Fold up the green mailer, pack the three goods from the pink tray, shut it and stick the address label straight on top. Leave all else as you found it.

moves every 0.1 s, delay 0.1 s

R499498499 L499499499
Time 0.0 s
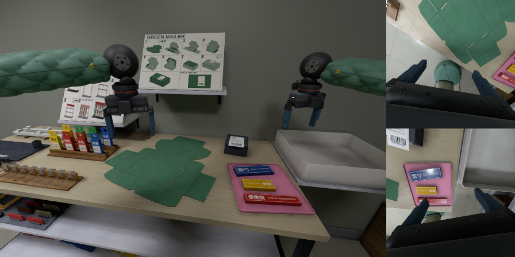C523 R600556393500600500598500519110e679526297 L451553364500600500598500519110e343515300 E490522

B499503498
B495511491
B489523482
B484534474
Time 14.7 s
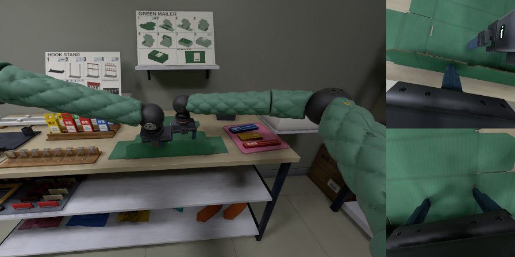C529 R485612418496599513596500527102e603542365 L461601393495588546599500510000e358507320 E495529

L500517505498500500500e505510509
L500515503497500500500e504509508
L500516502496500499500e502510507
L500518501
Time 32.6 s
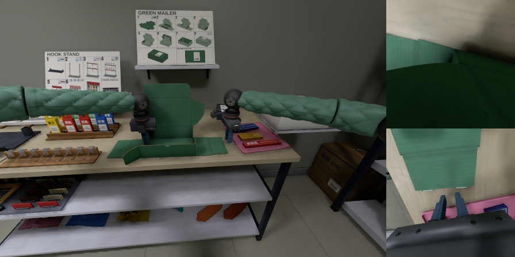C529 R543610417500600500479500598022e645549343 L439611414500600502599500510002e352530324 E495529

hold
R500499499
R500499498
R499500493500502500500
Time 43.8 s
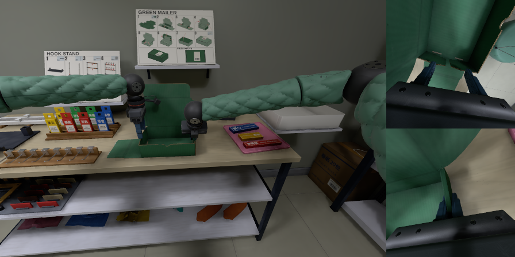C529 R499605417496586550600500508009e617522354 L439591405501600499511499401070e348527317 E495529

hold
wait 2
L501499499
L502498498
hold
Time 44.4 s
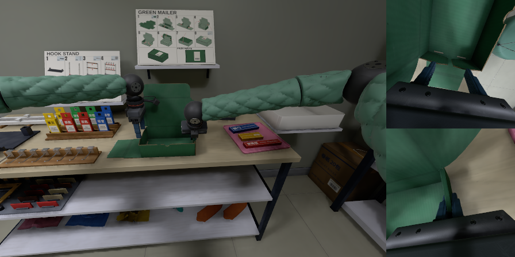C529 R498605417496586550600500508009e617522354 L438592405500600500508500400070e347527317 E495529

hold
hold
R500507499499500500506 L500504500
R500514499 L499509501500501500497
R500515499 L499510501
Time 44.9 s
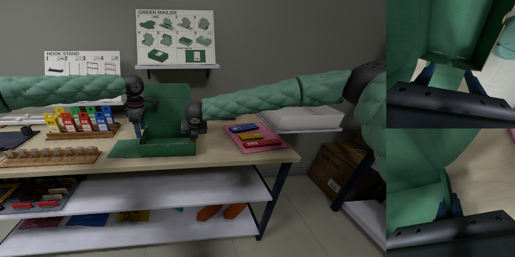C529 R498606417496586550600500508009e617522355 L438592405500600500508500400070e347527317 E495529

R500513499499500500506 L500509501500500500497
L501508500
R500508500 L500511500500500500497
R500513500 L500512500
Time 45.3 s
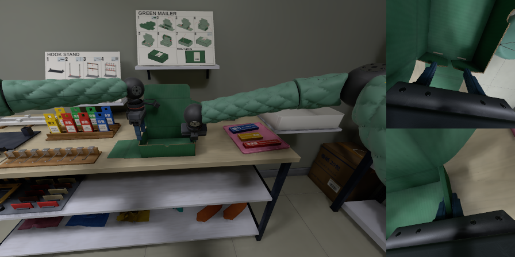C529 R498608418497586551600500508009e616524356 L438595406500600499507499400065e347529319 E495529

R500518500 L500510500501500500497
R500520500
R500521500 L500509499500500500496
R500519501
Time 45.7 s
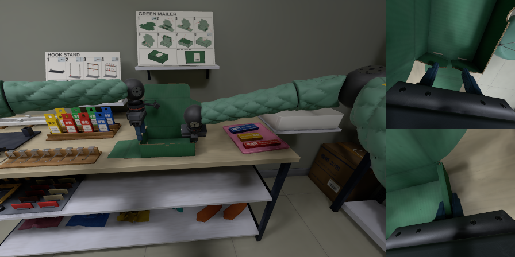C529 R498610418497587549600499507010e616526357 L438595407500600500507500400056e347530319 E495529

L500507499
hold
hold
R500512501 L500500499500500500504
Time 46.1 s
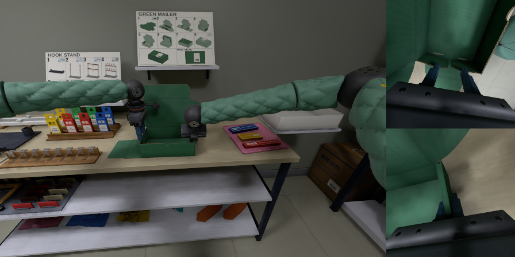C529 R498610418497588547600499507010e615526358 L438596407500600500507500400050e347530320 E495529

R500506500502500500500e497503502 L501493499
R500501499501500500500e497500501 L501484499e504492502
R501497499e498500501 L499480498500500500496
R509497500501500500500e505502499 L489489496500501500500
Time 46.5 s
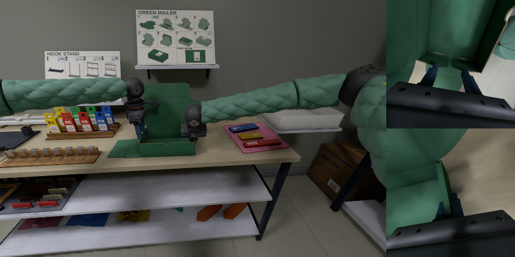C529 R498610417497588547600499507010e616524356 L438594406500600500507500400054e348528318 E495529

R519497501e513504495 L478503495500503500500
R527497502501499500500e521504491 L472512495500503500500
R530498502e522506490 L472515495500503501500
R534498503500499500500e524505488 L471515495500504501500
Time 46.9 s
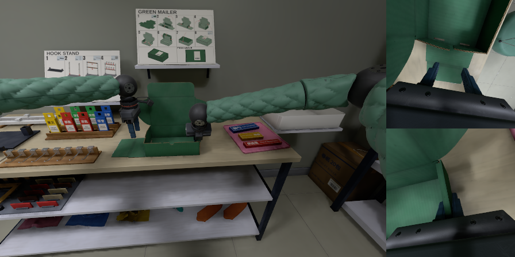C529 R503609417497588547600499508010e622524353 L432592404501600500505500400054e343529313 E495529

R533499503500499500500 L475517496500504500496
R530499503 L483522497
R524499503 L494527499500500500496
R514502502 L500526499
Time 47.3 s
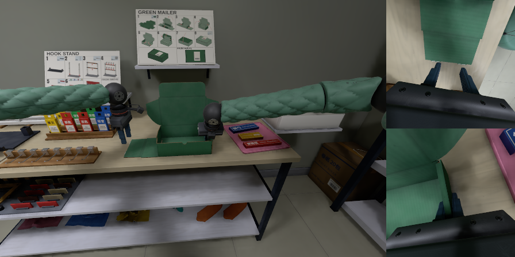C529 R518609419496588547600500509010e633526347 L420601403500600500500500400046e337534308 E495529

R505504501500499499500 L501522500501500500496e504509507
L500511499501500500500e504505506
R500502499 L501503499500500500496
R500502499502500500500 L501499499
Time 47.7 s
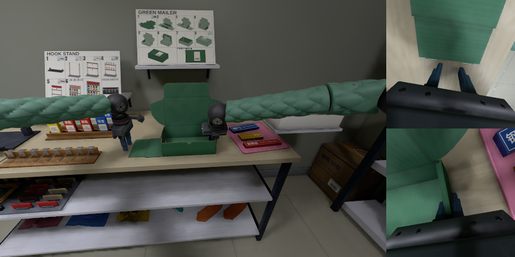C529 R521610419496589546600499510010e635527345 L420611403500600500500500400038e337537308 E495529

L501499499500500500496
hold
L501498499500500500496
hold
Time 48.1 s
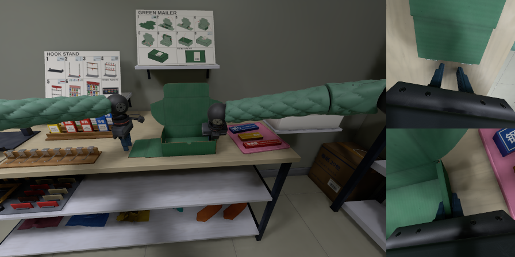C529 R521610420496589546600499510010e635527346 L420611403500600500500500400030e337538308 E495529

L500499500500500500496
L499500501
L499500502500501501500
L500503501
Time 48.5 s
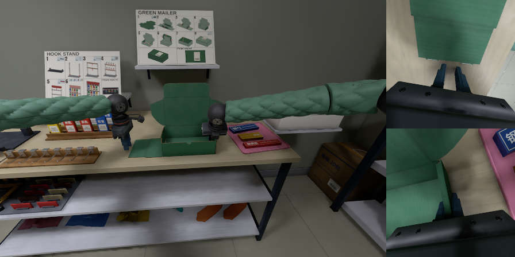C529 R521610420496589546600499510010e635527346 L420611403501600500500500400022e337538309 E495529

L503505500
L507503500
L510499500502500500500
L508498500508500500500
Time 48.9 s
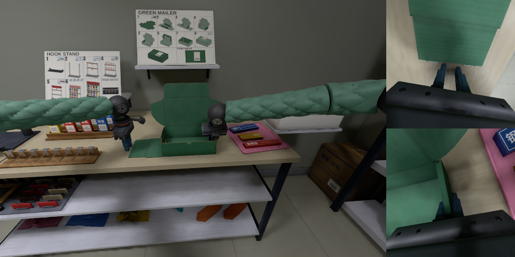C529 R521610420496589546600499510010e635527346 L421613404500600500499500400022e338538310 E495529

L505497499514500501500
L504496498517500501500e492500490
L504496498516498500500
L505497499511489497500
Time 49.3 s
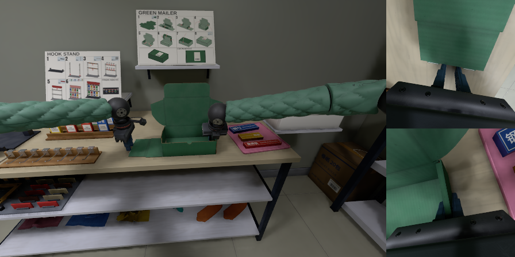C529 R522610420496589546599499510010e636527346 L422612404497599517500517401022e335538306 E495529

L506498499505481492500
R500502500 L506497500501486482500
L506495499501494474500e481523479
L505494499502499470500e478526473
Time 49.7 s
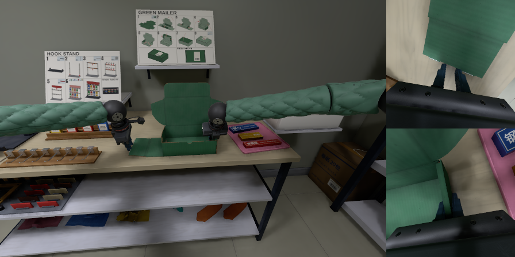C529 R522610420496589546600499510010e636527345 L422611404504596526520525405022e331540302 E495529

L505493499502501471500e482525476
L505491500498503479500
L508485501493506488500
L518476501490509490500
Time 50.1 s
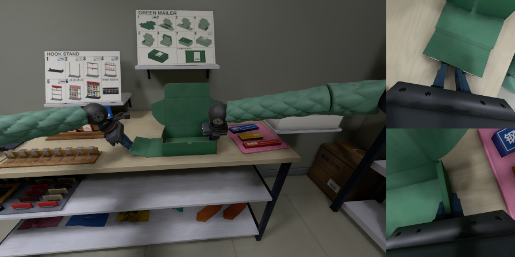C529 R522610420496589546600499510010e636527346 L424609404539588527527516405022e324549291 E495529

L525470501489508488540
L525469501485497488500e516498524
L522472501480484491500e515491521
L522476501477473494500e514486518
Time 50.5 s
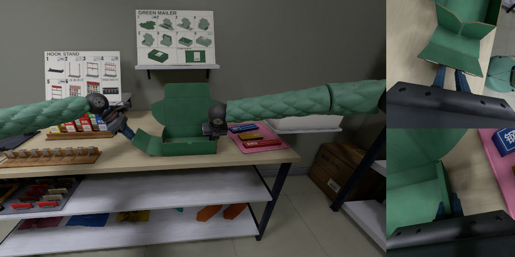C529 R522610420496589546600499510010e636527345 L431599405554583509522496403023e327549297 E495529

L523482500475467497500e514485517
L527488500475465498500e516485519
L531492501475463498500e518483520
L535496502474462498500
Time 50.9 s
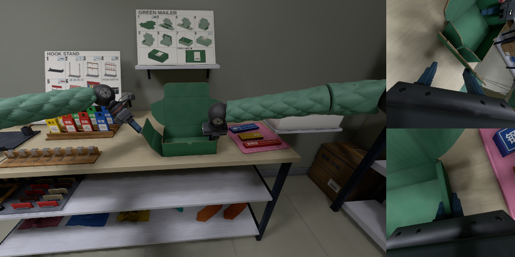C529 R522610420496589546599499510010e636527346 L441591406557582505559463429062e332542303 E495529

L536500502474462498500
L537503502475464498500e524484524
L537504502477467499503
L531502502486480499500
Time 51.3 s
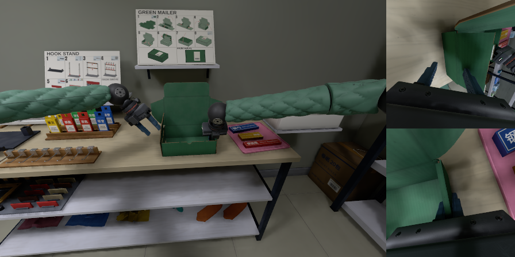C529 R522610420496589546600499510010e635527346 L455591407557582505581444486062e339534310 E495529

L524501502495493500505
L519502501500499501500
L516504501502500505496
L510508502505499517500e529471518
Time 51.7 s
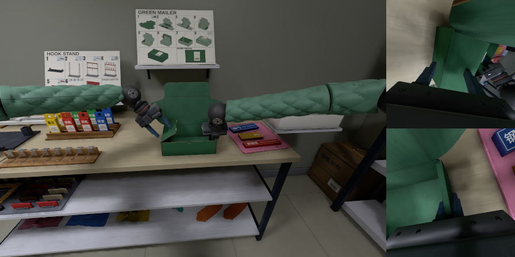C529 R522610420497589546600499509010e635527346 L466592408557582505582443508066e346530317 E495529

L504510505510498528495e541452520
L501513507514497534500e552444521
L499518509517495533496
L496520510519494527500
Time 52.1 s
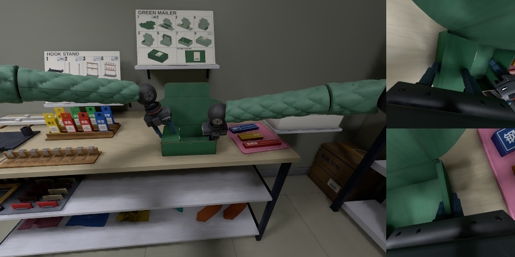C529 R522610420497589546600499509010e635527346 L468597410526595517596473506058e360512323 E495529

L495520511521495519492
L492516510520497510500e513502510
L492512507515499503487e494521507
L489506504509500501500e488521503
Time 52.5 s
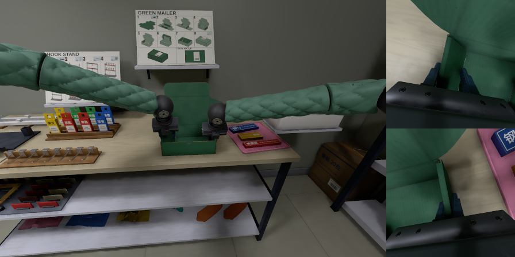C529 R521610420497589546600499509010e634527346 L466604415496590543600500510047e372501327 E495529

L490503501504500500490e493513502
L491498499501500500480
L492497499500500500490
L494499499500500502490
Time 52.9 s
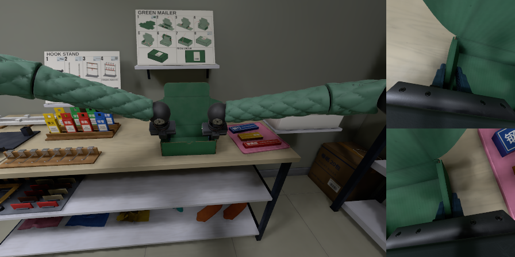C529 R521610420496589546600499510010e635527346 L463606415497587550600498509023e368505326 E495529

L496499499500500503490
L497499499500500502491
L498499500500500502492
L498499500500500502493
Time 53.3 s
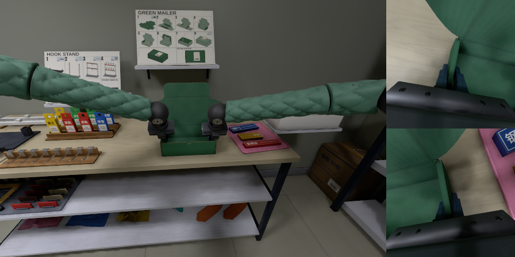C529 R521610420496589546600499510010e635527346 L462606415497587550600498509015e367506325 E495529

L498500500500500502494
L499500499500500501495
L500500499500500501495
L500500499500500501495
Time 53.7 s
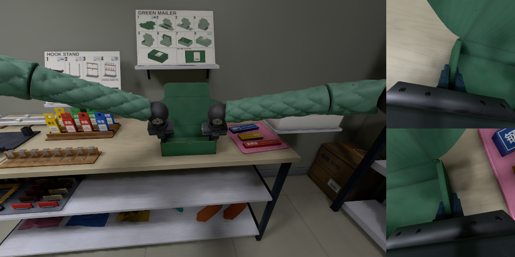C529 R521610420496589546600499509010e635527346 L462606415496586550600499509009e367506325 E495529

hold
hold
R500499499500500500500
hold
hold
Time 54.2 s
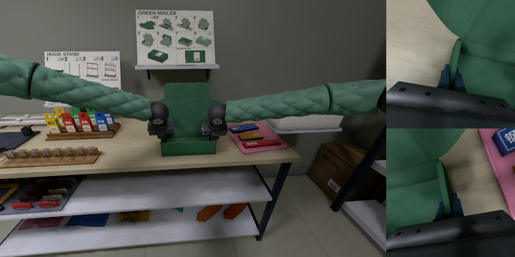C529 R521610420496589546600499509010e635527346 L462606415495586550600500509009e367505325 E495529

hold
R499499499501500500513 L500507499500500500506
R499497499 L499515498
R499492495503499500500 L499521498
R499484490 L499524498500499500506
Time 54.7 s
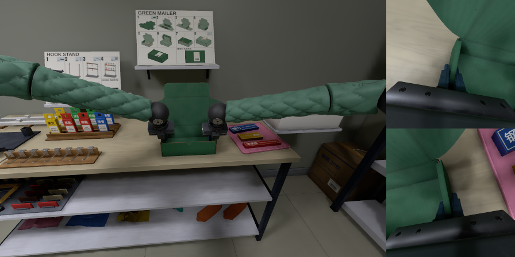C529 R521610420496589545600500509017e635527346 L462607415495586550600500509010e367506326 E495529

R500471483 L499521499e506513510
R500457478500499499540 L499519500501500500500e505512509
R497449479499495498540 L499518501
R493448485497489497521e501478491 L498518501
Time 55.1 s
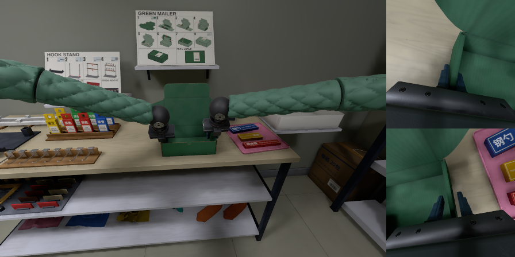C529 R522599414496588548599499511043e638522342 L462611415495588548600500509010e368508328 E495529

R490451491494479495500e498479493 L498517501
R488454495492471493500e494483497
R485455498490466491500
R483456500490465491500
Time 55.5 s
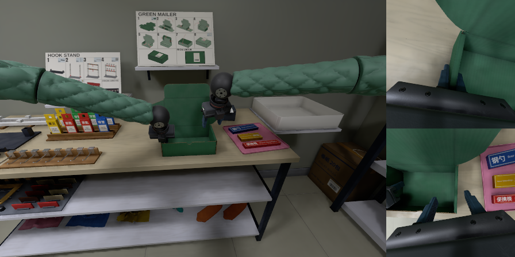C529 R518579409490591539592494538064e639513339 L462611415495588547600500509009e368508329 E495529

R481458501491466491500
R481459502491467492500e473490514
R481459504491466492500e468489516
R482457507491465492500e464490518
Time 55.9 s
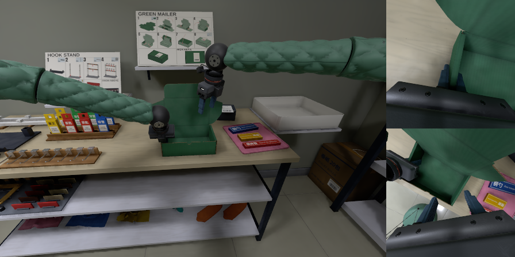C529 R512563409487597523567492574064e631508342 L462611415495588547600500509009e368508328 E495529

R485459510491466491500e461491519
R485459514492466491500e455491520
R487465523493470492500e452494520
R488470533493474494500e448497521
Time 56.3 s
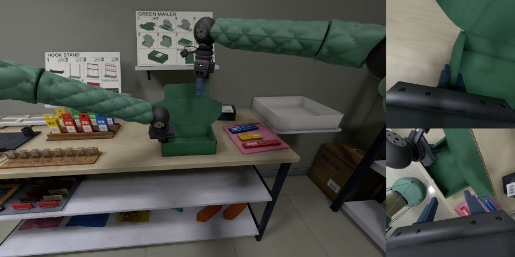C529 R504544414494600502516499599064e615503349 L462611415496588547600500509009e368508328 E495529

R491484546496485496500e451502520
R494496552e455507519
R498502536
hold
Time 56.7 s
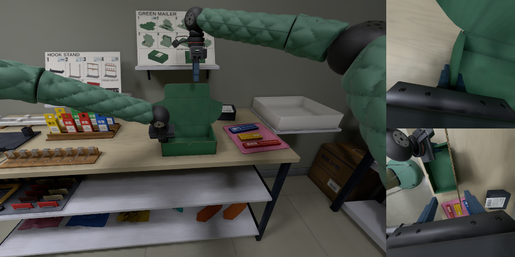C529 R500536432501600494491506599064e596502356 L462611415496588547600500509009e368508328 E495529

hold
hold
R502513497502500500476 L499512501504500500490
R502526494503499500460 L499509500503500500500
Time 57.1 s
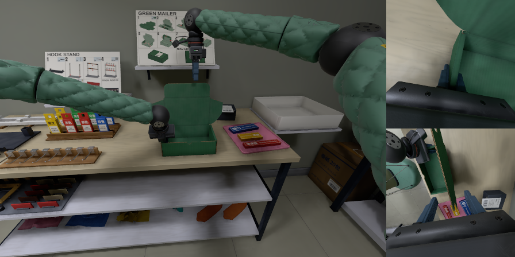C529 R500536435501600495491505599064e594503356 L462611415496588546600500509009e368508328 E495529

R502526494503500500460 L499508500
R501516496502500500460e503508503
R500506497500500500471e497504503
hold
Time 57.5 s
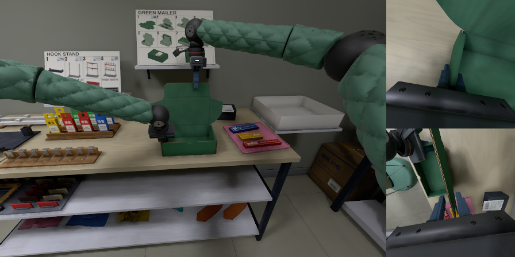C529 R501545433501600498491502600027e599506356 L462610414496589546600500509009e368508327 E495529

hold
R500499499503500501500
R500500501514500502500
R500501503527500502500
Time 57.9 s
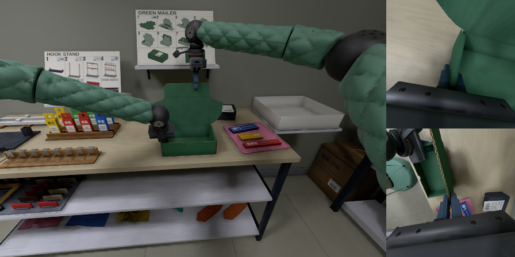C529 R501546433500600499491501600006e600506355 L462611414496589545600500509009e368508327 E495529

R501504506535500502500e529495486 L500507501
R500508509537500502497e527497487
R500513512537500503497e523504491
R499519514536500503503e519511496
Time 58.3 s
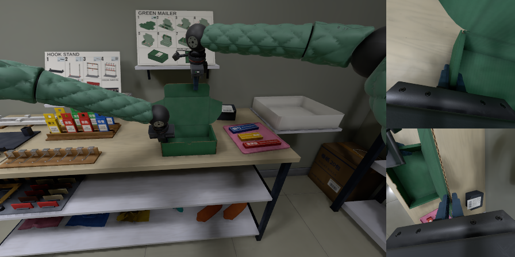C529 R500547435497593537492463593009e612503349 L462611414496589545600500509009e368508328 E495529

R500521515535500503500
R500523514534500502500
R499526514534500502500e502524509
R498527515533500502500e498529513
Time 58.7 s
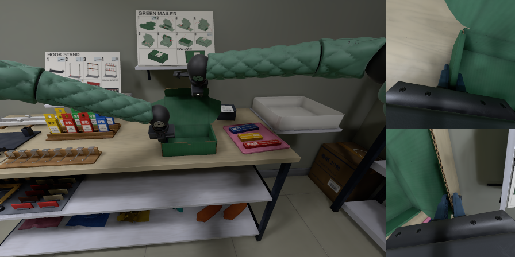C529 R500554440493563577494423563013e620508348 L462611414496589545600500510009e368508328 E495529

R498524516530500502500e495536517
R499525516528500502500e493543519
R499530513524500502500e491543518
R500531509518500501500
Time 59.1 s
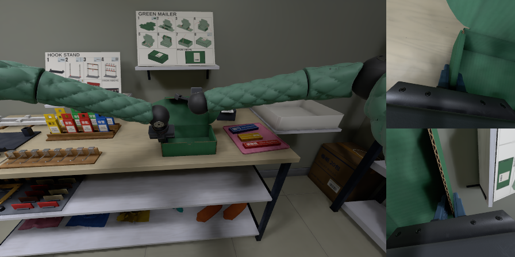C529 R499562448491516598498401516014e619520354 L462611415496589545600500510009e368509328 E495529

R501512496504500500500
R502490481490500499512
R503471471482501499500e509467486
R503466468479501498500e508461483
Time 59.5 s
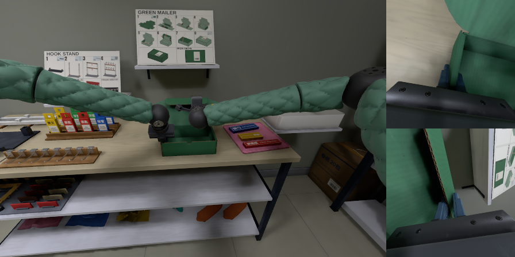C529 R499568448490503599500400503013e619524354 L462610414496589546600500509009e368508327 E495529

R502468466479500498500e507464483
R502475466481500498500e507472485
R502477465484500499500e505475486
R502476466487500499500
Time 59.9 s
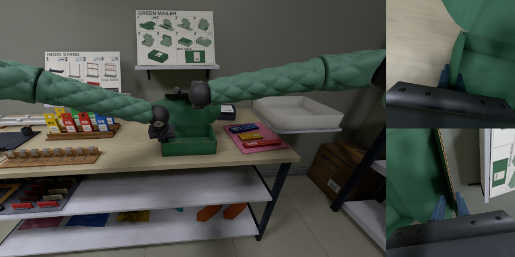C529 R500556435491531595497405531025e624509347 L462611414496589546600500509009e368508327 E495529

R502482477492500499500
hold
hold
R499500500
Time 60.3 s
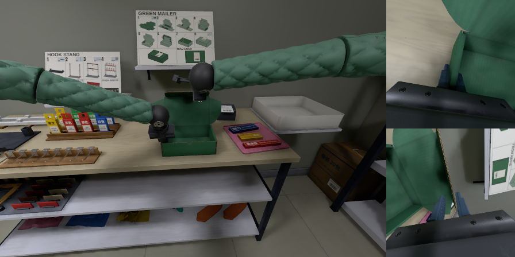C529 R502548424492545589495411545025e626502342 L462611415496589545600500509009e368508328 E495529

hold
hold
hold
R499498499
hold
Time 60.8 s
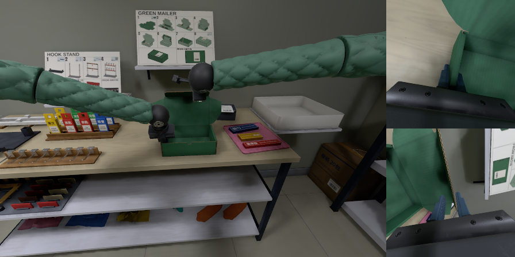C529 R501548424492545589495411545025e626502342 L462611414496589545600500509009e368508327 E495529

hold
hold
R528501492494499499500 L500503500502500500500
R557504486487498498500e548508470 L500498498501500500513
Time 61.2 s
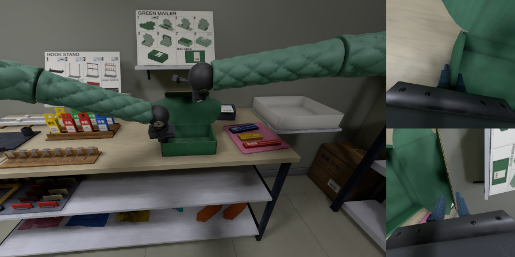C529 R502548423492546588495411546025e626502342 L462611414496589545600499509009e368508327 E495529

R571507488481497497500e554510463
R569513495477495496540e544513468 L502496497
R561524510476495495540e529517482 L500491494500500500500
R554531524476495495540e514519497 L499481490
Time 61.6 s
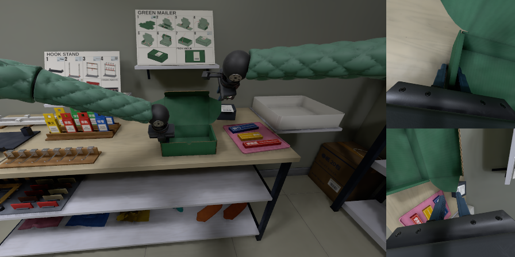C529 R530553421490570571487428568038e647505327 L462609413496589546600500509022e367508327 E495529

R549537532475495495530e501519509 L499468484e496484490
R546537535476495495500e492518517 L498457480e493480484
R544537535476496495500e484518524 L491448482500504499500e484482477
R544538536476496495500e478519530 L482446489499509498528e474489472
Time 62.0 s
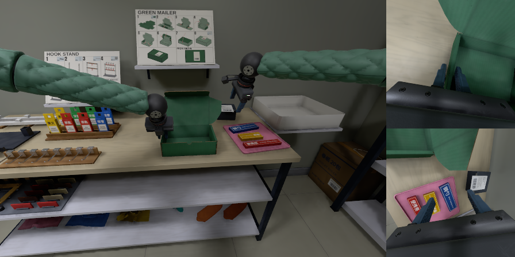C529 R549567433492589546478454586078e651512327 L462598407496589545600500509022e364501321 E495529

R539539533477495495500e473520533 L478454499498519497500
R535542529479495495500e469522535 L480462505497528495500
R527550522483497495500e472526532 L482467510497532494500e463541488
R517556514488498496500e476529528 L483468513497534494500e467559499
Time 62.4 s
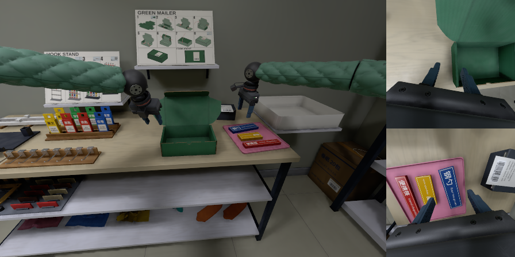C529 R567587449497600509469490595078e642520338 L454577407515590541597494478050e351499307 E495529

R509544506493499498500e482524520 L481469516496535494500e478557507
R504519501497499499500 L482470518496534494500
L484469522497535494500
R499497498 L487471526497537493500
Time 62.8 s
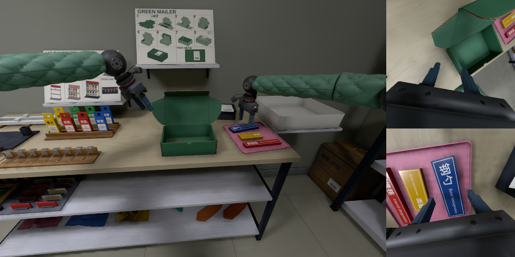C529 R571602452500600499467501594078e637527343 L447564413539589522574484435050e340519306 E495529

L489476532497537493500e531520540
L493482536497537494500e544515548
L501491536497533495500e552515550
L512506532497526496500e555517548
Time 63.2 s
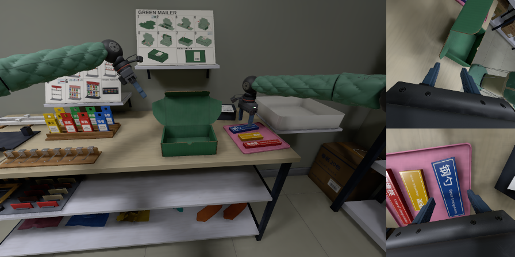C529 R571602452500600500467500594078e637528344 L442555428552585493528475407050e350526319 E495529

L514512521499516498500
L508507509500507499500
hold
L499499498
